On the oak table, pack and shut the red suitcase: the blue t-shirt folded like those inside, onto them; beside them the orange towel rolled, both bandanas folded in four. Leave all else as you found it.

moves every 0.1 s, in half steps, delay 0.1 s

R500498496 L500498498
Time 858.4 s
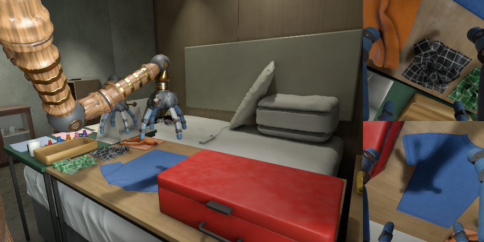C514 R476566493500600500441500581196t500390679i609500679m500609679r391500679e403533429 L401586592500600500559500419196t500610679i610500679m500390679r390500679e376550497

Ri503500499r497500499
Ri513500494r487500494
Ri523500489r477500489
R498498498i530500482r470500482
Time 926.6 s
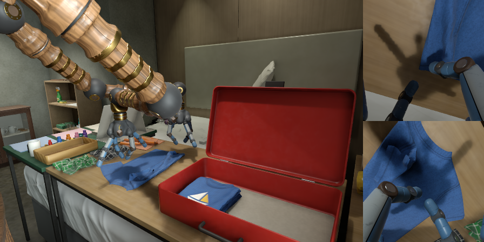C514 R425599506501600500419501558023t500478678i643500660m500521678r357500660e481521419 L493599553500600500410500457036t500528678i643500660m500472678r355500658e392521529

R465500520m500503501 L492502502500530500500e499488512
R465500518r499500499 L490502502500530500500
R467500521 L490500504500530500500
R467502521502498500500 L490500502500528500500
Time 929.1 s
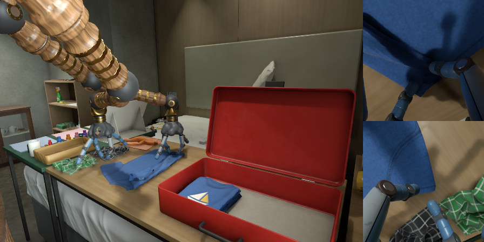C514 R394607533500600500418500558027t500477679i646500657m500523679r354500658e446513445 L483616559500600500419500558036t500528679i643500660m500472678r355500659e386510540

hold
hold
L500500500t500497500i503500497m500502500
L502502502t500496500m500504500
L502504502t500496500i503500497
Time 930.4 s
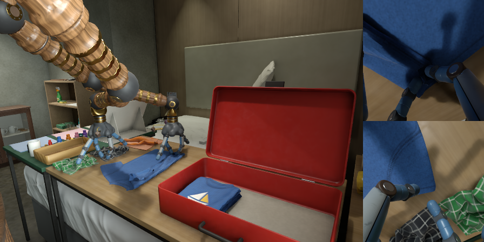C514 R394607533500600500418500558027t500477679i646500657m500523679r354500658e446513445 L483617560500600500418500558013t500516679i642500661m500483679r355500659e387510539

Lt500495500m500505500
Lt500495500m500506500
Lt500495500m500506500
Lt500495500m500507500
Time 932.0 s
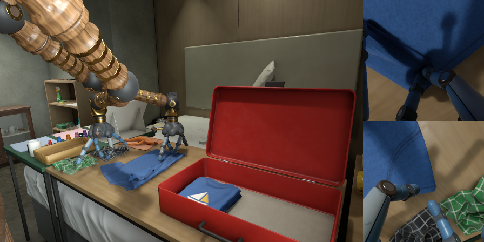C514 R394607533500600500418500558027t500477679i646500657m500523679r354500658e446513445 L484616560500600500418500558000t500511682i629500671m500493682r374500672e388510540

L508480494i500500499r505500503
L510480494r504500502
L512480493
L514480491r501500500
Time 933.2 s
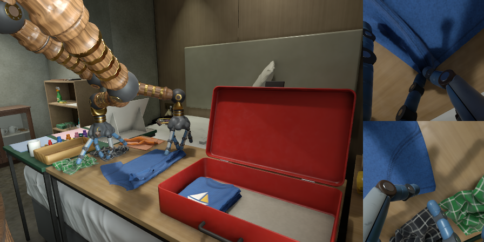C514 R394607533500600500418500558027t500477679i646500657m500523679r354500658e446513445 L493607555500600500418500558000t500511682i623500675m500493682r384500677e395506539

L510494490
L506494492
L502496494
hold
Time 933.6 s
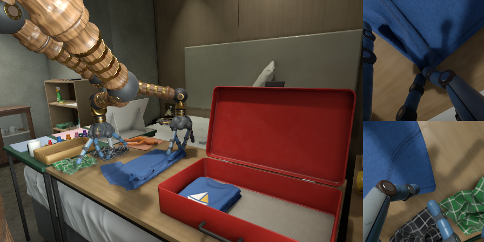C514 R394607533500600500418500558027t500477679i646500657m500523679r354500658e446513445 L495607554500600500418500558000t500511682i623500675m500493682r384500677e397506538

hold
L502498498
L504498496
L506500494
L508502492
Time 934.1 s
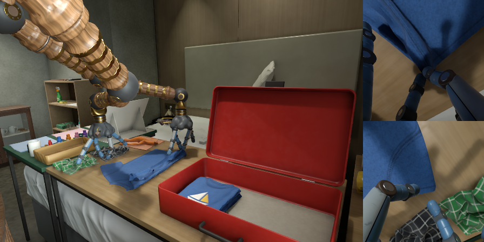C514 R394607533500600500418500558027t500477679i646500657m500523679r354500658e446513445 L496607554500600500418500558000t500511682i623500675m500493682r384500677e398506538

L510502490e520494491
L510504490
L512504493
L512504491
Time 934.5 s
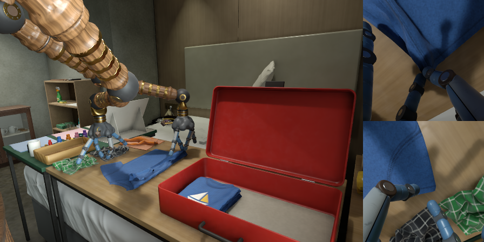C514 R394607533500600500418500558027t500477679i646500657m500523679r354500658e446512445 L499608553500600500418500558000t500511682i623500675m500493682r384500677e401505536

L510504490
L508506490
L510506490
L512506491
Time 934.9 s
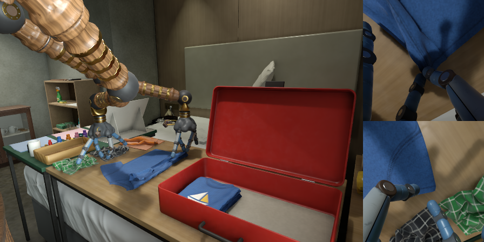C514 R394607533500600500418500558027t500477679i646500657m500523679r354500658e446512445 L501610551499600500418500558000t500511682i623500675m500493682r384500677e404505534

L510506492
L508506490
L508506492
L506506492
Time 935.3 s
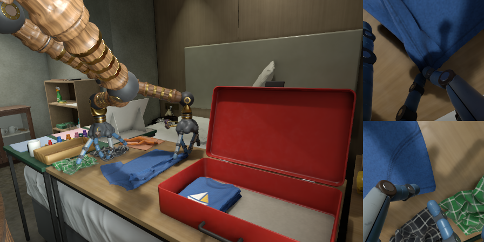C514 R394607533500600500418500558027t500477679i646500657m500523679r354500658e446512445 L504612550500600500419500558000t500511682i623500675m500493682r384500677e407506531

L504504492
L502502494
hold
hold
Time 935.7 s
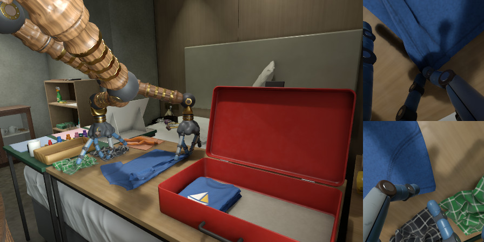C514 R394607533500600500418500558027t500477679i646500657m500523679r354500658e445512445 L505613549500600500418500558000t500511682i623500675m500493682r384500677e409506530

hold
L496498498
L494496500
L492496504
L488496505
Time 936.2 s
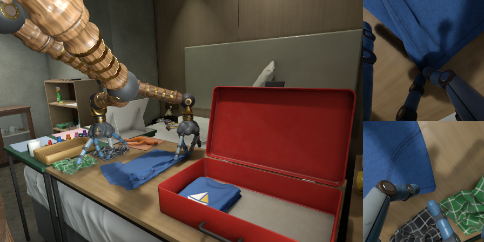C514 R394607533500600500418500558027t500477679i646500657m500523679r354500658e445512445 L504613550500600500418500558000t500511682i623500675m500493682r384500677e407506531

L486496505
L484496505
L484496505
L486498507
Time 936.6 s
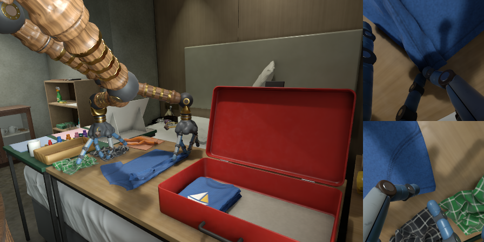C514 R394607533500600500418500558027t500477679i646500657m500523679r354500658e446512445 L501613552500600500418500558000t500511682i623500675m500493682r384500677e404507533

L486502507
L486504505
L488504503
L490504504
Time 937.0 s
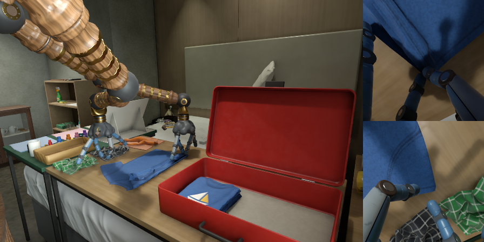C514 R394607533500600500418500558027t500477679i646500657m500523679r354500658e446512445 L498614554500600500418500558000t500511682i623500675m500493682r384500677e402508534

L494504502
L496502502
hold
hold
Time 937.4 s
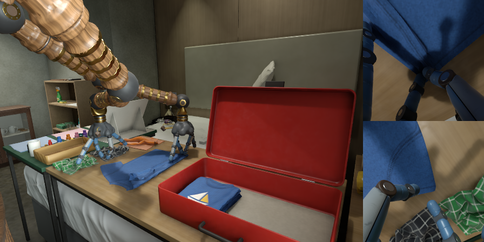C514 R394607533500600500418500558027t500477679i646500657m500523679r354500658e446512445 L497615555500600500419500558000t500511682i623500675m500493682r384500677e401508534

hold
L496498498t500483490i508500495m500522488r498500499
L494500500t500495494i509500494m500507494r486500492
L494500502t500510498i516500489m500489497r478500487
L494500502t500512498i520500484m500482498r482500489e504494500
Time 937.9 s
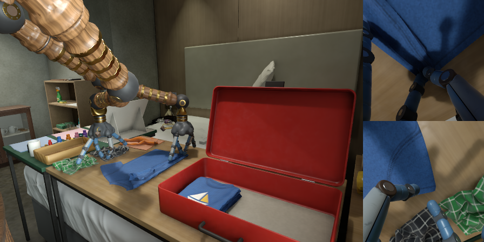C514 R394607533500600500418500558027t500477679i646500657m500523679r354500658e446512445 L497615555500600500418500558000t500512681i627500672m500493682r376500673e401508534

L494500500t500513499m501476501r484500488
L494498500t500505499m500488500r489500491
L494500500i509500492m500497499
L494500500
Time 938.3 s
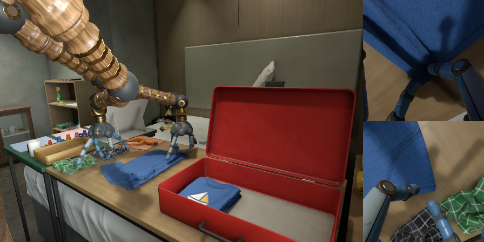C514 R394607533500600500418500558027t500477679i646500657m500523679r354500658e446513445 L495616556500600500418500558031t500525679i640500662m500474680r356500659e400508535

L494500500i505500496
L494500502i502500498m500501500
hold
L496498500
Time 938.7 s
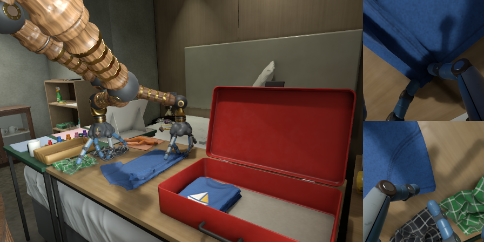C514 R394607533500600500418500558027t500477679i646500657m500523679r354500658e446513445 L494616556500600500418500558029t500524679i646500658m500476679r354500658e399508535

L496498500
hold
hold
hold
